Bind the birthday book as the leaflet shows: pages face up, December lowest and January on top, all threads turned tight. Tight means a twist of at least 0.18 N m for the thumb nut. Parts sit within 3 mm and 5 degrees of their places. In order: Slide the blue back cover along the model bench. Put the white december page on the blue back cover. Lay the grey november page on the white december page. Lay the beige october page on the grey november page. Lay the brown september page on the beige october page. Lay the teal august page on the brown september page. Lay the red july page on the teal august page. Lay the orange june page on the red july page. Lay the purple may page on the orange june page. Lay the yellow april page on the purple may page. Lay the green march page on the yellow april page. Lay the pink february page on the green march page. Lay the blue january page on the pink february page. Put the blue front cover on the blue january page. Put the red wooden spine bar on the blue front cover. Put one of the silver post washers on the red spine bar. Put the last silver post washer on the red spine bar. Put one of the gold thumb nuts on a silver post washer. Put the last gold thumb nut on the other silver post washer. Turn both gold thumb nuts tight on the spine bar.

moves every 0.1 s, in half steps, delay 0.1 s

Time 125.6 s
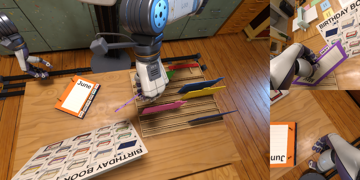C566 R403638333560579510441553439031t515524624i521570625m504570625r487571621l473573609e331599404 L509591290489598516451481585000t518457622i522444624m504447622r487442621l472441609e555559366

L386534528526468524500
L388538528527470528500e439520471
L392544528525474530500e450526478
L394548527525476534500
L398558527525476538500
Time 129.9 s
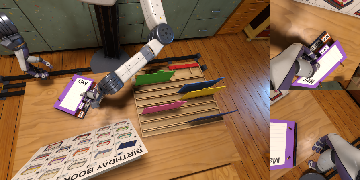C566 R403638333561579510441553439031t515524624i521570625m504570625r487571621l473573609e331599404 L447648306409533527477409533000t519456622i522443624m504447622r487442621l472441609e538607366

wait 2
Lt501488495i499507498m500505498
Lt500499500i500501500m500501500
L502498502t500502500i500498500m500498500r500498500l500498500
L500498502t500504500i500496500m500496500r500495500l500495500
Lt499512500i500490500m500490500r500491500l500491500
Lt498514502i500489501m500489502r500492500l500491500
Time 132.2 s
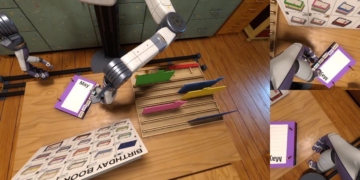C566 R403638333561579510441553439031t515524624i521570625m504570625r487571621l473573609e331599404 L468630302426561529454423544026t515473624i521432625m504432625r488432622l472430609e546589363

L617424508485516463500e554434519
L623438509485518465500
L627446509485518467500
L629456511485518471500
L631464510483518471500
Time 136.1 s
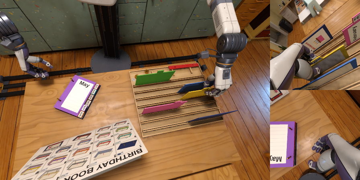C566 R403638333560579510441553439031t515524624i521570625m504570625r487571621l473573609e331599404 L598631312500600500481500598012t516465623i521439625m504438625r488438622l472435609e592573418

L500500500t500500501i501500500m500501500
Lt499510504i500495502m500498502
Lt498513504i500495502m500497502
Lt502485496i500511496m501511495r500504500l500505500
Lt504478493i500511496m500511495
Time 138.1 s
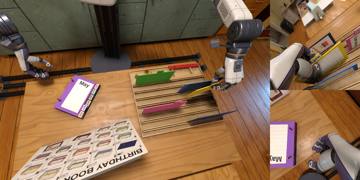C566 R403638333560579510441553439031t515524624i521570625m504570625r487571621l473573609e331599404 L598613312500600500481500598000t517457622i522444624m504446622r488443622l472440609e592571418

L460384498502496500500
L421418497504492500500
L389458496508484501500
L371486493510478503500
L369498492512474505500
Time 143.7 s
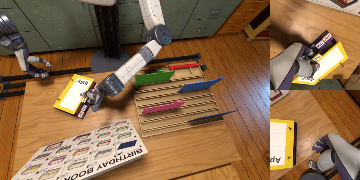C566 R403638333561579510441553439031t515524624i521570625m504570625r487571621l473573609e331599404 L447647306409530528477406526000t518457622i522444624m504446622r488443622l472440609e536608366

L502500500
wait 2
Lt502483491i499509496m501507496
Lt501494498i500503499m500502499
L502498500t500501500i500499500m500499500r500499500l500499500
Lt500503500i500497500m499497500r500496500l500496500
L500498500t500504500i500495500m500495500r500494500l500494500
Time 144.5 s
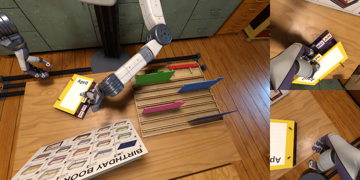C566 R403638333561579510441553439031t515524624i521570625m504570625r487571621l473573609e331599404 L447647306409530529477406526000t518459622i522442624m504445622r488442622l472440609e536607365

Lt498514501i500489501m500489502r500490500l500491500
Lt498513502i499490501m500490503
hold
Lt499504501i499500500m500493502
Lm501493502r500498500
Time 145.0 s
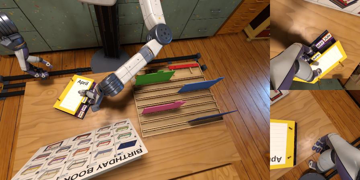C566 R403637334560579510441553439031t515524624i521570625m504570625r487571621l473573609e331599404 L447646306409530528477406526024t516472624i522430625m504436624r488433622l472430609e536607365

L500502500m501492502
L506502497
L514500495498500498500m500492502
L527496490497502494500m500492502r500501500
L537488485495504486500m500496501
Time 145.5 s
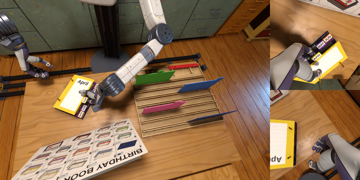C566 R403638333561579510441553439031t515524624i521570625m504570625r487571621l473573609e331599404 L449646306409532528476407526028t515474624i521432625m504429626r488431622l472430609e537606365

L547468482492506473500m500504499
L549448486488510461500
L547420492484514453500m500505499
L546402502479518448500
L556392515477520448500l501500500
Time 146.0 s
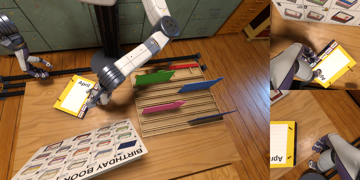C566 R403638333560579510441553439031t515524624i521570625m504570625r487571621l473573609e331599404 L461634303426559531452421538026t515474624i521432625m504432625r488432622l472430609e539595362

L569396526478522452500e530414495
L583406535478524456500
L594420538476526458500
L602438543477528462500
L609450547477530466500
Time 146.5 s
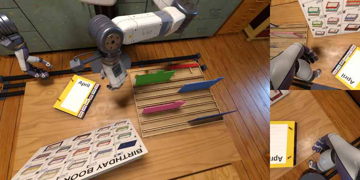C566 R403638333561579510441553439031t515524624i521570625m504570625r487571621l473573609e331599404 L483612310462589526437455563026t515474624i521432625m504433625r488432622l473430609e549575362

L615464548477534470500
L617476548476536474500
L619488548476536478500e603492595
L619500548478538482500e602494613
L619514546481540486500
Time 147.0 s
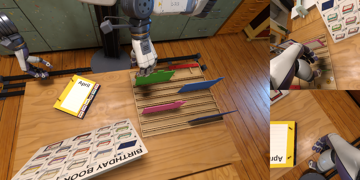C566 R403638333561579510441553439031t515524624i521570625m504570625r487571621l473573609e331599404 L513605322490599512452485586026t515474624i521432625m504433625r488432622l473430609e572570380

L612526544481540490500
L591542534485534493500
L566552524490526495500
L535548511494516499500
L514536505498508500500
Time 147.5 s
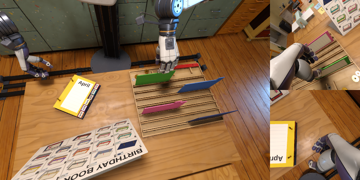C566 R403637334561579510441553439031t515524624i521570625m504570625r487571621l473573609e331599404 L537614331500600500479500598026t515474624i521432625m504433625r488432622l473430609e590571412

L504518500
L500506500
hold
hold
hold
L500522500t500496500i500503500m500504500r500505500l500505500
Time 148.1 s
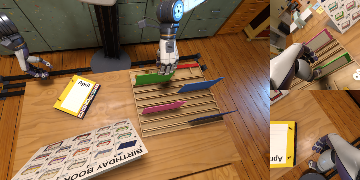C566 R403638333560579510441553439031t515524624i521570625m504570625r487571621l473573609e331599404 L537618331500600500481500598026t515474624i521432625m504433625r488432622l473430609e591571415

L500544500
L500558500t500496500i500503500m500504500r500505500
L498558500t500497500i500503500m499503500l500502500
L498542502i500503500
L498524502t500494499m500501500
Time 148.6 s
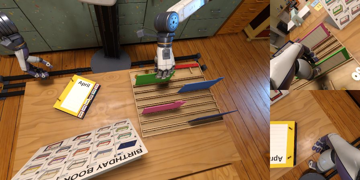C566 R403638333560579510441553439031t515524624i521570625m504570625r487571621l473573609e331599404 L537629331500600500481500598016t516469624i521436625m504438625r488438622l473436609e591573415

Lt499500500
L500502500t500493498i500503499m500502499
Lt500502500i500501500m500500501
Li500500501m500500501
hold
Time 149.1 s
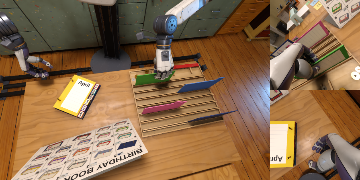C566 R403638333560579510441553439031t515524624i521570625m504570625r487571621l473573609e331599404 L537631331500600500481500598011t515465623i521439625m504439625r488438622l473436609e591573415

Lt502484496i500511496m500511495r500505500l500505500
Lt503481495i500511496
Lt503481494i499511495m501511494
Lt503480491i499511495m501510494r500501500
Lt503478490
hold
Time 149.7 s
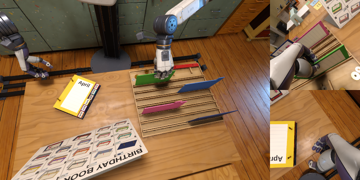C566 R403638333560579510441553439031t515524624i521570625m504570625r487571621l473573609e331599404 L537631331500600500481500598000t517458622i522445623m504445623r488443622l473441609e591573415

Lt503479490
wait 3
L500486500
L500468500
L500438500
L500410500
L500382500
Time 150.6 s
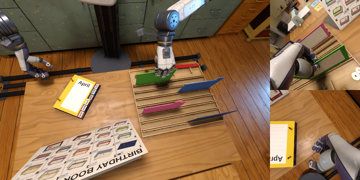C566 R403638333560579510441553439031t515524624i521570625m504570625r487571621l473573609e331599404 L537625331500600500481500598000t517457622i522445623m504445623r488443622l473441609e591572415

L498372500
L486370497
L467382491502496500500e477478440
L432418480506488501500e457472401
L399460471510480503500
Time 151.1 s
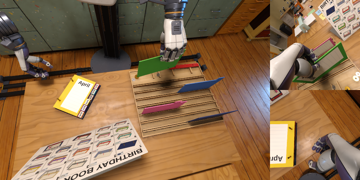C566 R403637334560579510441553439031t515524624i521570625m504570625r487571621l473573609e331599404 L534594331500600500480500598000t518457622i522444623m504446622r488443622l473441609e589569409

L383494466514472505500
L382508464517466507500
L389516468521464510500e406480394
L393522469523464514500e410466416
L395524469524466516500e414464431
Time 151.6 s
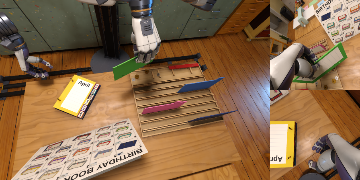C566 R403638333560579510441553439031t515524624i521570625m504570625r487571621l473573609e331599404 L507590323492599512457486589000t518457622i522444623m504446622r488443622l473441609e570564378

L397528469522468520500e414484439
L397534469524470524500e419506447
L401540469525472528500
L401546469523472530500
L405552470523474534500
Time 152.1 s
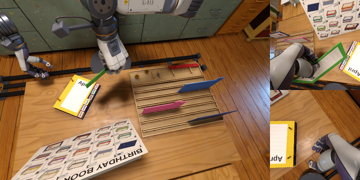C566 R403638333560579510441553439031t515524624i521570625m504570625r487571621l473573609e331599404 L479598315469591528440459568000t518457622i522444623m504446622r488443622l473441609e548561362

L409562474523476538500
L415570475522478542500
L426582478522480544500
L440592481520480548500
L459600486519482553500
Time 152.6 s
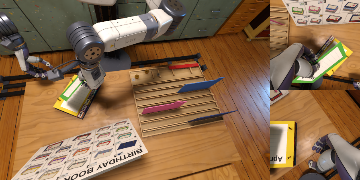C566 R403638333560579510441553439031t515524624i521570625m504570625r487571621l473573609e331599404 L455614309435568535447427544000t518457622i522444623m504446622r488443622l473441609e536576357

L475600490519484555500
L490586495517486551500
L498570498512488545500
L502548500507492534500
L504530500504494524500
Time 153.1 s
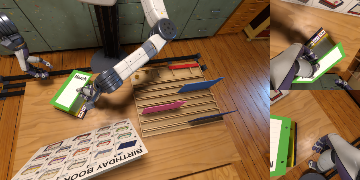C566 R403638333560579510441553439031t515524624i521570625m504570625r487571621l473573609e331599404 L447635306409528532480405525000t518457622i522444623m504446622r488443622l473441609e538600363

L502512500
L500506500
L500500500500500500500
hold
hold
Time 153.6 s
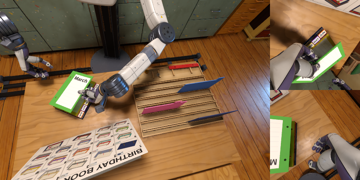C566 R403638333561579510441553439031t515524624i521570625m504570625r487571621l473573609e331599404 L447639306406517530489403523000t518457622i522444623m504446622r488443622l473441609e539605365

hold
L500506500502500504500
L500514500505498508500
L500524500505498512500
L500526500505498512500
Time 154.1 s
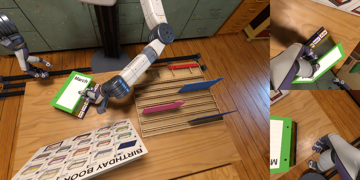C566 R403638333561579510441553439031t515524624i521570625m504570625r487571621l473573609e331599404 L448640306405514530492402521000t518457622i522444623m504446622r488443622l473441609e539606366

L500524500503498506500
L500514500
hold
hold
hold
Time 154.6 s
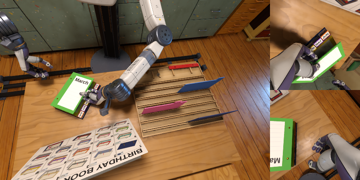C566 R403638333560579510441553439031t515524624i521570625m504570625r487571621l473573609e331599404 L447644306405510529496402519000t518457622i522444623m504446622r488443622l473441609e538609367

L500502500498500496500
L498502500497500490500
L498502500495500484500
L496502500492500481500
L498502500492500483500
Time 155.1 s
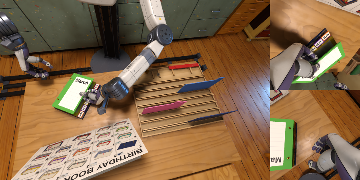C566 R403638333560579510441553439031t515524624i521570625m504570625r487571621l473573609e331599404 L447645306406518529488403522000t518457622i522444623m504446622r488443622l473441609e538608367

L498500500495500488500
L500500500497500494500
L500500500
hold
hold
Lt501489496i499506498m500504498
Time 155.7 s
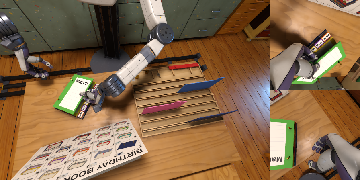C566 R403638333560579510441553439031t515524624i521570625m504570625r487571621l473573609e331599404 L447646306407526528481405525000t518457622i522444623m504446622r488443622l473441609e538606365

L500498500t499500500i500501500m500501500
Lt500502500i500498500m500498500r500498500l500498500
Lt500504500i501496500m500496500r500495500l500495500
Lt500511500i500490500m500490500r500490500l500489500
Lt498513501i500488501m500489502r500491500l500491500
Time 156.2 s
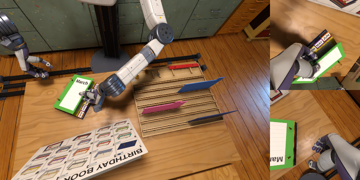C566 R403638333560579510441553439031t515524624i521570625m504570625r487571621l473573609e331599404 L447646306407526528481405525002t518460623i522441624m504444622r488441622l473439609e538606365

Li499491501m500491502
Li499497501m500494502
Lt499502501i499502501m500494503r500496500
L502504500m500494503
L504502500t499501500m500494502
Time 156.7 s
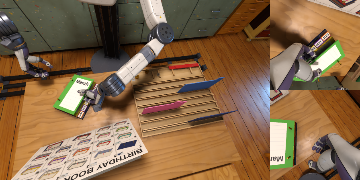C566 R403638334560579510441553439031t515524624i521570625m504570625r487571621l473573609e331599404 L447645306407526528481405525025t516473624i521431625m504435624r488433621l473430609e538605365

L510502497m500494501r499497501
L521498492500500496500m500494501
L535492487497502490500m500494501r500500501
L543476482494504478500m500499500r500501500
L548456480489508465500m500504499r500502500e508438479
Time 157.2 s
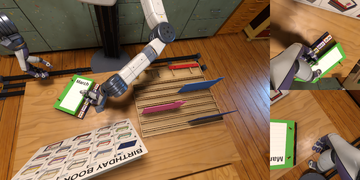C566 R403638333561579510441553439031t515524624i521570625m504570625r487571621l473573609e331599404 L451644305408529528478406526029t515474624i521432626m504428626r487430622l472430609e539604365

L551432481486514455500e503414472
L551410485481516447500e500404472
L557398489479520446500
L571394488477522446500m500501500
L587404486477524450500
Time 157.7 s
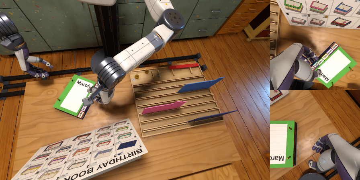C566 R403638333561579510441553439031t515524624i521570625m504570625r487571621l473573609e331599404 L465628301430565531449425542027t515474624i521433626m504432625r487432622l472430609e541584360

L599416487476526454500
L609432486476526458500
L615448486477528462500e552456525
L621462485475532468500e568466538
L623474487475534472500
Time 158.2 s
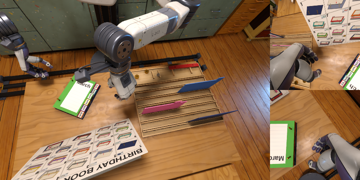C566 R403638333561579510441553439031t515524624i521570625m504570625r487571621l473573609e331598404 L492609297468591525438460567026t515474624i521433626m504433625r487432622l472430609e549568362

L627486487476536476500
L627492485476538480500
L627508485476538484500e583508571
L625520485479540488500
L613534488481538490500
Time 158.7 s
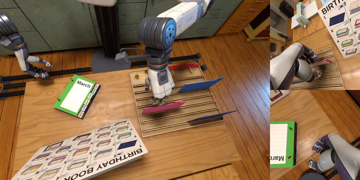C566 R403638333561579510441553439031t515524624i521570625m504570625r487571621l473573609e331599404 L526606293494599510458488590026t515474624i521433626m504433625r487432622l472430609e569567377

L587550490485530493500
L554550493490520497500
L526542496496510498500
L508526499498504500500
L500512500
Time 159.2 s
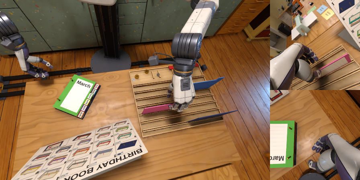C566 R403638333560579510441553439031t515524624i521570625m504570625r487571621l473573609e331598404 L546616291501600500480500598026t515474624i521433626m504433625r487432622l472430609e579572389

hold
hold
hold
L498524498500502500500t500497501i500506500m500505500r500506500l500505500
L498546498
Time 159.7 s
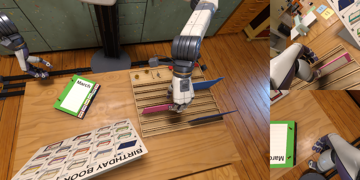C566 R403638333560579510441553439031t515524624i521570625m504570625r487571621l473573609e331598404 L546618291500600500480500598026t515474624i521433626m504433625r487432622l472430609e579572389

L500562500t500496500m500505500l500505500
L500558502t500496499i500503499m500501500
L500544502t501489497i500506498m500503499
L498524502t500496499i500502499m500501499
Lt501492498i500504499m500503499
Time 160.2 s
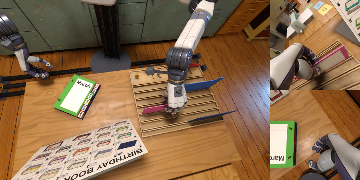C566 R403638333560579510441553439031t515524624i521570625m504570625r487571621l473573609e331598404 L545631291500600500481500598009t515465623i521442624m504439625r487438622l472436609e579576389

Lt500504501i500496501m500499500
L502500500m500499501
hold
hold
Lt500501501
Lt500494501i500505500m500506500r500505500l500505500
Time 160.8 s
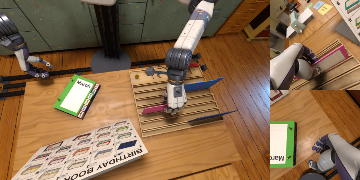C566 R403638333560579510441553439031t515524624i521570625m504570625r487571621l473573609e331598404 L545631291500600500481500598014t515467624i521438625m504438625r487438622l472436609e579576389

Lt503480494i500511496m500511495
Lt503478493i500511496m500511495
Lt504480491i500511495m501511494
Lt504475487i500511495m501510494
Lt504475486
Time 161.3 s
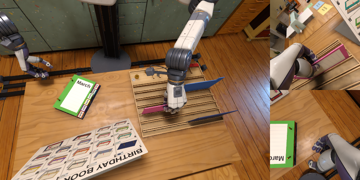C566 R403638333560579510441553439031t515524624i521570625m504570625r487571621l473573609e331598404 L545631291500600500481500598000t517458623i522445623m505445623r487443622l472441609e579576389

Lm500510494
hold
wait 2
L500486500
L500468500e502482500
L500436500
